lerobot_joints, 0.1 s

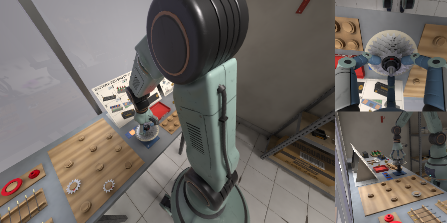R joints 10 8 126 2 39 -73, 350 -60 124, 0 0 -100, 47 88 0, 48, tips 0 -32 133, 27 16 133, -28 16 133. Torso joints 280. Base. Camera 22 149 673, 42 -52 -74, -77 -63 0
{"j1.pos": 9.7, "j2.pos": 7.6, "j3.pos": 126.2, "j4.pos": 2.3, "j5.pos": 38.8, "j6.pos": -73.3, "grip.pos": 34, "thumb_x.pos": 0.0, "thumb_y.pos": -32.0, "thumb_z.pos": 133.0, "index_x.pos": 27.5, "index_y.pos": 15.9, "index_z.pos": 132.8, "middle_x.pos": -28.1, "middle_y.pos": 16.4, "middle_z.pos": 132.8, "t1.pos": 280.0, "forward.pos": 0.0, "left.pos": 0.0, "turn_left.pos": 0.0}

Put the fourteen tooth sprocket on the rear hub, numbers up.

{"j1.pos": 9.7, "j2.pos": 6.3, "j3.pos": 125.7, "j4.pos": 2.2, "j5.pos": 40.7, "j6.pos": -73.2, "grip.pos": 34, "thumb_x.pos": 0.0, "thumb_y.pos": -32.1, "thumb_z.pos": 133.1, "index_x.pos": 27.7, "index_y.pos": 15.8, "index_z.pos": 132.7, "middle_x.pos": -27.1, "middle_y.pos": 16.4, "middle_z.pos": 132.8, "t1.pos": 280.0, "forward.pos": 0.0, "left.pos": 0.0, "turn_left.pos": 0.0}
